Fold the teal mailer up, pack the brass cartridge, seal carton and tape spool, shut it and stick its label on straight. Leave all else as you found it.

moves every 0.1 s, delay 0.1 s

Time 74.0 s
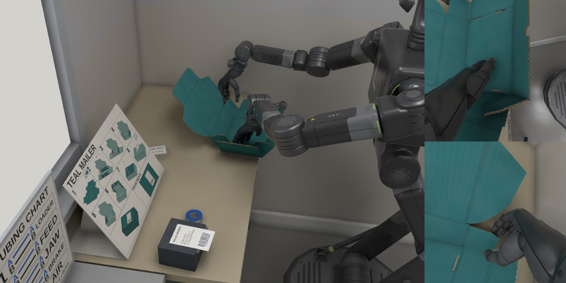C536 R522760684523592469416535542041t515518624i521573625m504574625r488575621l472577609e605705664 L541763599513593465532462413029t555396574i527356597m505348604r482355598l461379588e555690520

R500500499
Lm498514512
Rt500502500i500498500m500497500r500498500l500497500 L502508493
Rt500505500i500496500m500495500r500495500l500495500 Lm498513512
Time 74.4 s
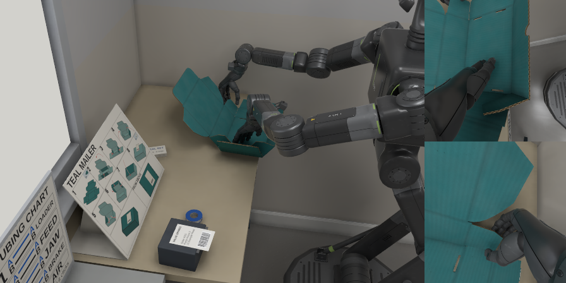C536 R522762683523592469416535542039t515520624i521574625m504574625r488575621l472577609e605706664 L541763599513593465532462413029t555396574i527356597m505348604r482355598l461379588e555690520

Ri500496500l500495500 Lm498513512
Rt500504500i500496500m500495500r500496500l500495500
Rt500504500i500496500m500495500r500496500l500495500 Lm498512511
Rt500504500i500496500m500495500r500496500l500495500
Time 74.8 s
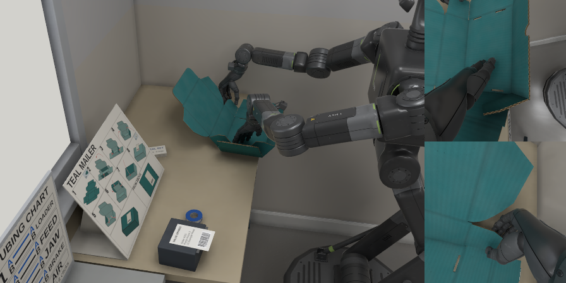C536 R522762683523592469416535542029t515525624i521569625m504568625r488569621l472570609e605706664 L541763599513592464532462413029t555396574i527356597m505348603r482355598l461379588e555690520

Rt500504500i500496500m500495500r500496500l500495500
Rt500504500i500496500m500495500r500496500l500495500
Rt500504500i500496500m500495500r500496500l500495500 Lm498511511
Rt499504500i500495500m500495500r500496500l500495500
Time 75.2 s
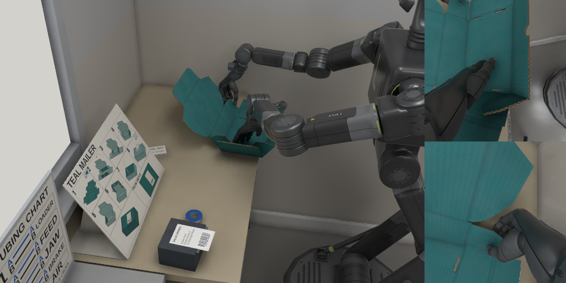C536 R522762683523592469416535542017t516530624i521563625m504561625r488564621l472563609e605706664 L541763599513592464532462413029t555396574i527356597m505348603r482355598l461379588e555690520

Rt499504500i500495500m500495500r500496500l500495500
Rt500505500i500495500m500495500r500496500l500495500 Lm497511511
Rt500505500i500495500m500495500r500496500l501495500 Lm497511510l500501500
Rt500505500i500495500m500495500r500496500l501495500
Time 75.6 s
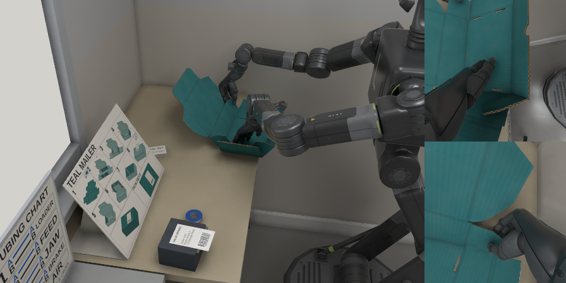C536 R522762683523592469416535542006t515535624i521557625m504555625r488559621l472557609e605706664 L541763599513592464532462413030t555396574i527356597m505347603r482355598l461379588e555690520

Rt500505500i500495500m500498500r500495500 Ll499497496
Rt500502499i500498500r500494500l500496500 Ll499496495
Rt502515494i500494497m501495497r500493500
Rt504529486i499486493m501491495
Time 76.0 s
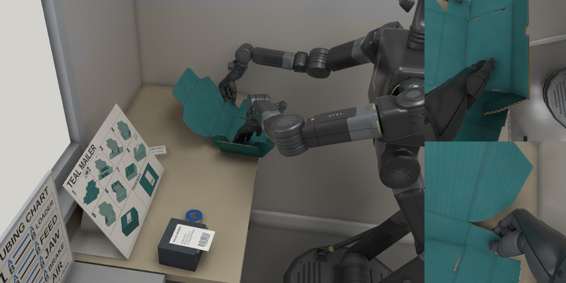C536 R522762683523592469416535542002t515537625i521553626m504554626r488553622l472552609e605705664 L541763599513592464532462413030t555396574i527356597m504347602r482355598l461380589e555690520

Rt505536480i499482490m501488493
Rt505534481
R501498500501501501500i499482491m500487493r500499500l500499500 Lm498510510
R506495498505505504500t505532482
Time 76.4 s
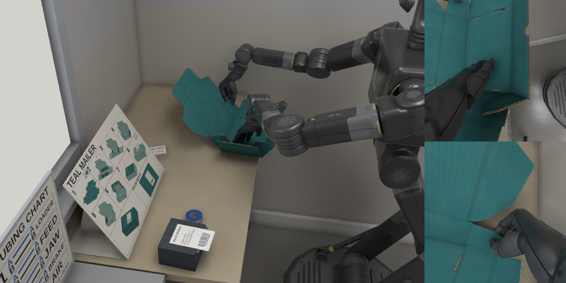C536 R522762683523592469416535542000t515541623i519553624m505554626r488549621l472551609e605706664 L541763599513592464531462413030t555396574i527356597m504347602r482355598l461380589e555690520

R512491495509509507500m501486493
R516490493511511507500
R516490491512512507500
R515492489511513508500
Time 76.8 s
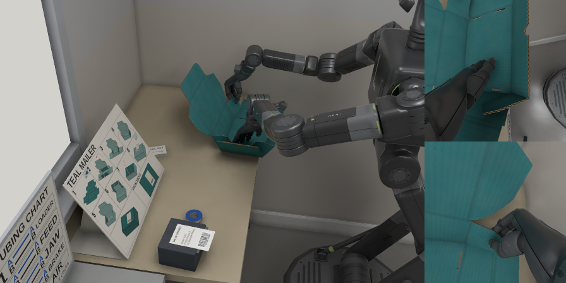C536 R527759681511597479420521557000t516541623i522553625m504553626r488548622l472550609e617712667 L541763599513592464532462413030t555396574i527356597m504347602r482355598l461380589e555690520

R515494487509513508500
R515495486509513507500
R514496485509513507500t503532483i497480490
R512498484508513508500
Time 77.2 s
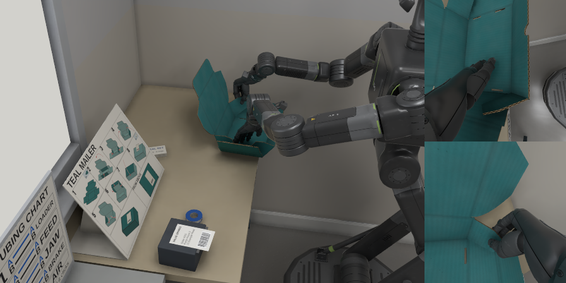C536 R533757677497600494432502573000t517541623i522554625m504551625r488548622l472550609e629717666 L541763599513592464532462413030t555396574i527356597m504347602r482355598l461380588e555690520

R511500484507514508500
R511502483507514508500t502531483i499478489m500490494
R510503482506514508500
R508504482505514508500
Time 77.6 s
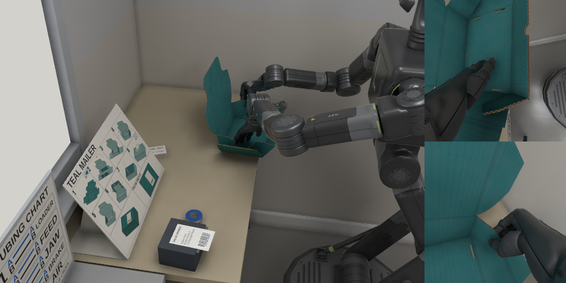C536 R537757671484598507450486585000t517542623i520555625m503550624r488548621l472550609e634724660 L541763599513592464532462413030t555396574i527356597m504347602r482355598l461379588e555690520

R505505482505515508500
R504506482505515508500t501531483i500476488m503493496 Lm497510511
R504507482504514508500
R502505488502508505500
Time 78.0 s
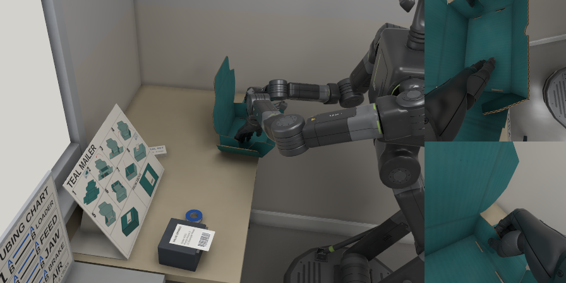C536 R539758665473595519473474593000t518542623i520556626m504549623r488548621l472550609e635730650 L541763598513592464532461413030t555396574i527356597m504346602r482355598l461379588e555690520

R500503494t498530484i499474487m500494497 L501509494m498511511
Lm498512512
hold
hold
